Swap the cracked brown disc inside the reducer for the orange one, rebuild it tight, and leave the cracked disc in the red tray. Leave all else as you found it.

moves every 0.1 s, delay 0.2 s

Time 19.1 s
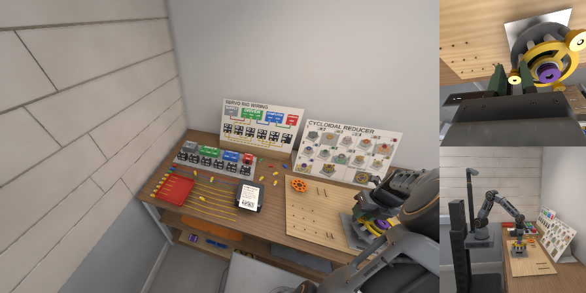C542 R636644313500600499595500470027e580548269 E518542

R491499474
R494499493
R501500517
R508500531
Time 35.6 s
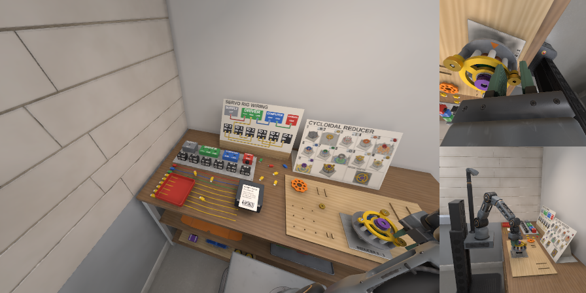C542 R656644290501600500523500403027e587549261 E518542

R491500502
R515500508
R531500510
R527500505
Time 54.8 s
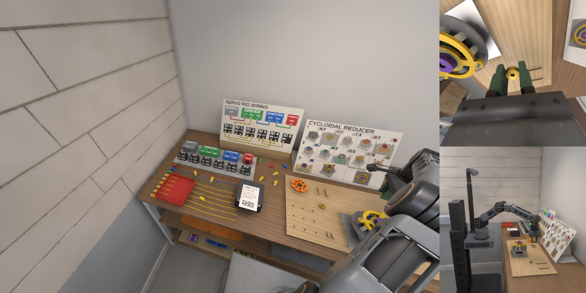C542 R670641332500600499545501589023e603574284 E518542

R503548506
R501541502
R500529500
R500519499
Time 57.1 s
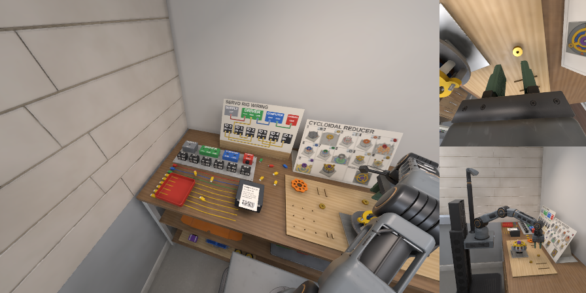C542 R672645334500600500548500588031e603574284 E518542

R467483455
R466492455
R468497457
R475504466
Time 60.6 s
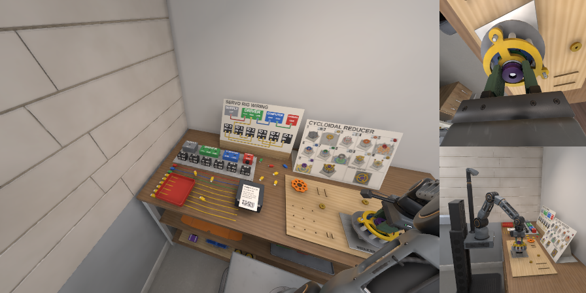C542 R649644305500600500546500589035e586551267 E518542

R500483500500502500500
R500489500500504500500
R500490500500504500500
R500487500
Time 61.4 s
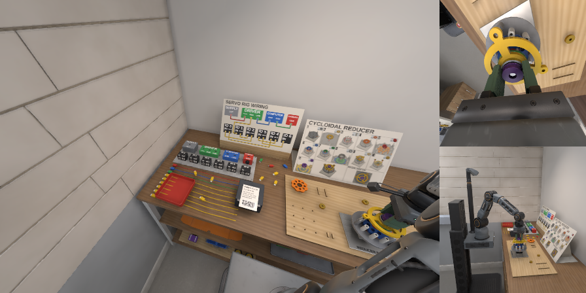C542 R649633305500600500549500587035e582548265 E518542

R533484481
R544495475
R549503472500499500500
R548507472
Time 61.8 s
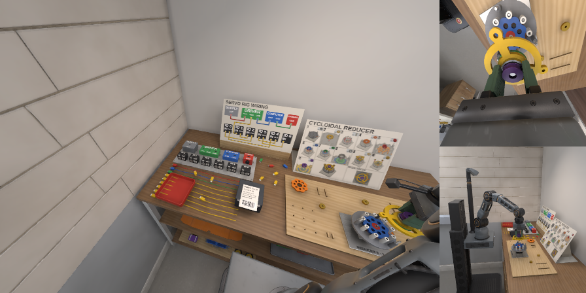C542 R657625300500600500549500587035e585549263 E518542

R543518474
R537531478
R526544486
R515551492
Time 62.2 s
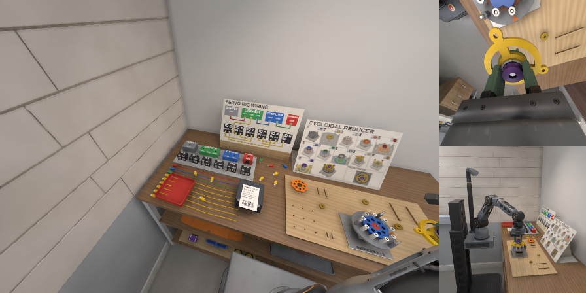C542 R679631287500600500549500587035e602561262 E518542

R506553497
R501551499
R499539501
R499524501
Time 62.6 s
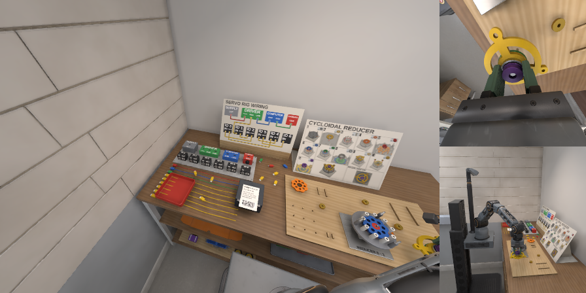C542 R685652283500600500549500587035e610570263 E518542

R499511500
hold
hold
hold
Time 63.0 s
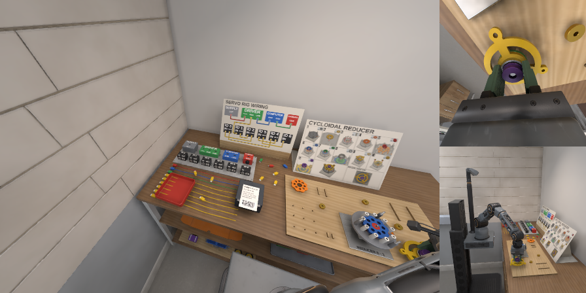C542 R684661284500600500548500587035e612572263 E518542

R500500501500500500510
R500500501500500500509
R500500500
hold
R500498500
R500489500
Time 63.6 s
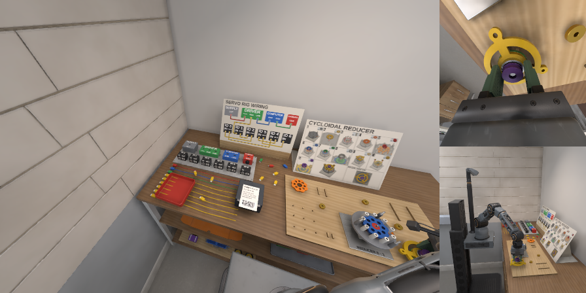C542 R684661284500600500548500587044e612572263 E518542

R499478500
R497466501
R494458504500500500539
R485455510500501500500
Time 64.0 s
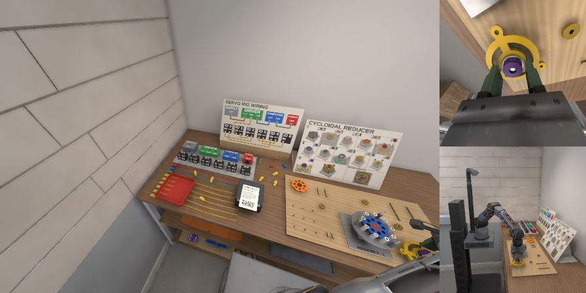C542 R684655284500600500549500587044e609568263 E518542

R474458516500502500500
R464469522500503500500
R457481525500504501500
R453492528500504501500
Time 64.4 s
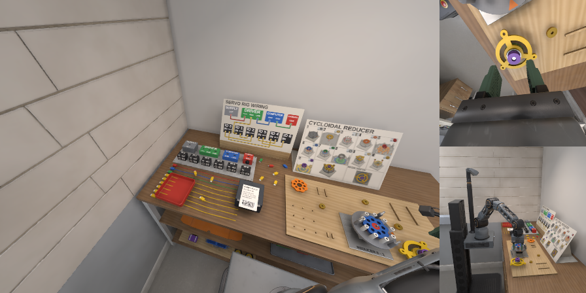C542 R678639288501600500550500587053e602560263 E518542

R452497529500504500500
R452500529500504500500
R454503528500503501500
R463514522500503501500
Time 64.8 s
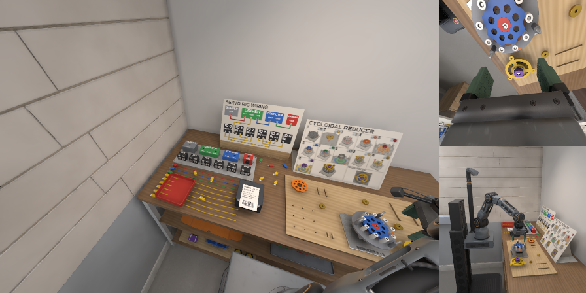C542 R656633301501600500555499583083e585549265 E518542

R475525515
R487529508
R496524503
R499514500
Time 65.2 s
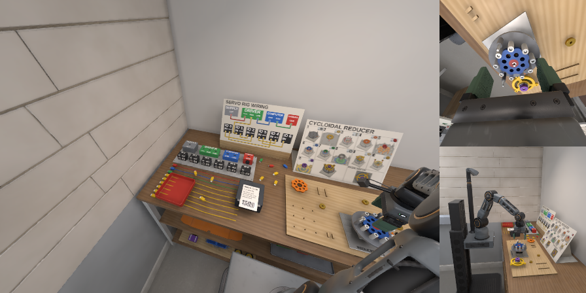C542 R643639309501600500558500581083e581548267 E518542

hold
hold
hold
R500507500500501500500
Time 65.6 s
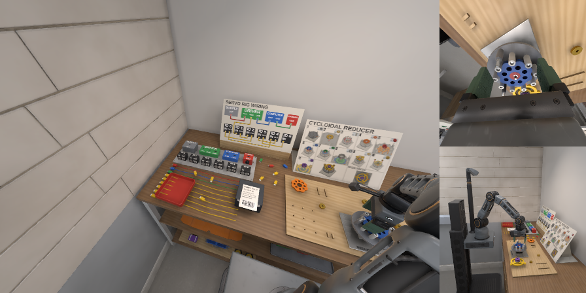C542 R642645310500600500558500581083e583550269 E518542

R499515501500502500500
R499518501
R500515500
R500508499
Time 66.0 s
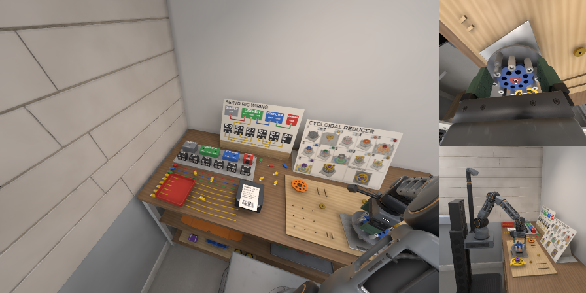C542 R642650310500600500560500580083e585551270 E518542

hold
hold
R500500500500500500497
hold
hold
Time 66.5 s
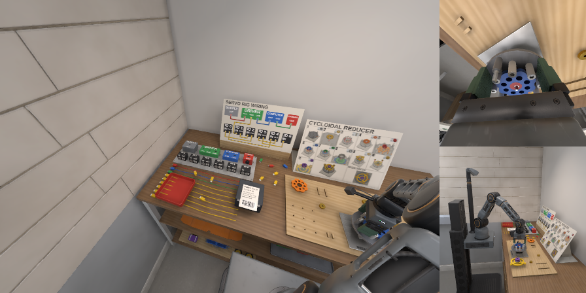C542 R642652310500600500559500580083e586552271 E518542

hold
R500500500500500500497
hold
R500500500500500500497
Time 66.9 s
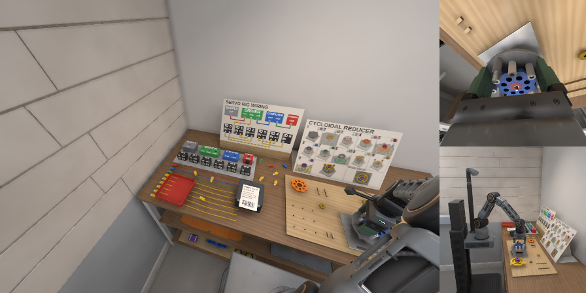C542 R642653310500600500559500580077e586552271 E518542

hold
R500500500500500500497
hold
R500500500500500500497
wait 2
R500493500
R500486500
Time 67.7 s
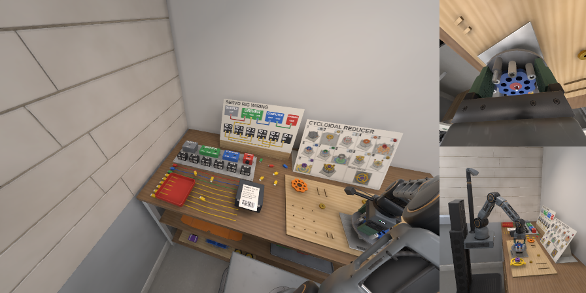C542 R642653310500600500560500580074e586552271 E518542

R500481500
R500481500
R500481500
R500480502500499500500
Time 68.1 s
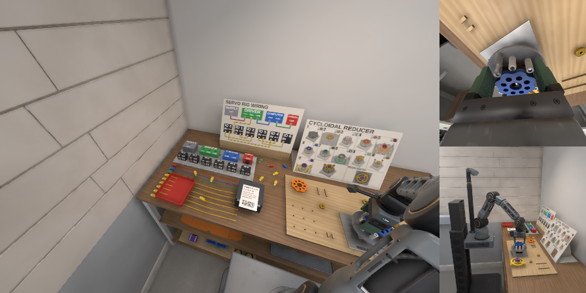C542 R642647310500600500560500580074e583550269 E518542

R502478511500494500500
R504478524500488500500
R507488539500481500500
R509500550500475500500
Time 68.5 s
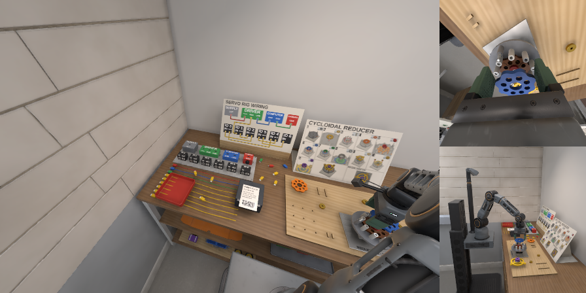C542 R642637313501600500555500584074e581549269 E518542

R509512553500473500500
R509522551500474500500
R508534542500478500500
R506545533501483500500
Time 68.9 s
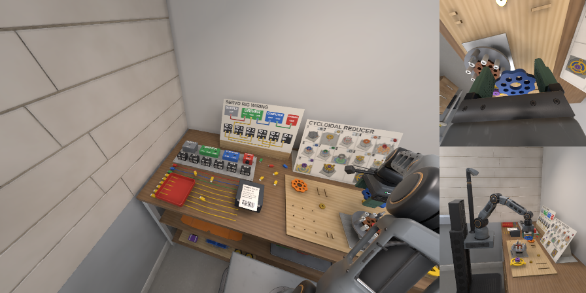C542 R645637331500600500526500597074e587556279 E518542

R503551521501489500500
R502551511501494499500
R501542504
R500531501
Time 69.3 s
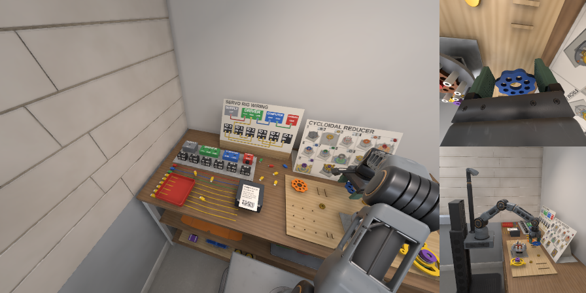C542 R648658346500600499499501600074e595573292 E518542

R500520500
R500513499500500500500
R500506499
hold
